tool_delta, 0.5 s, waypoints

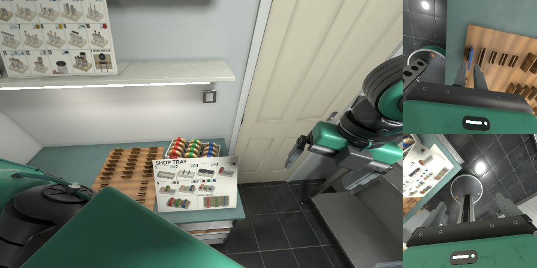R 273 286 173, 0 100 0, 90 0 -44, 110. L -576 702 248, 0 100 1, -8 -1 100, 17. Base. Head 26 43. Camera 810, 0 68 73, 100 0 0

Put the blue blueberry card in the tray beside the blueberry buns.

R500500501 L500502542501501500496 B500501500 E500500
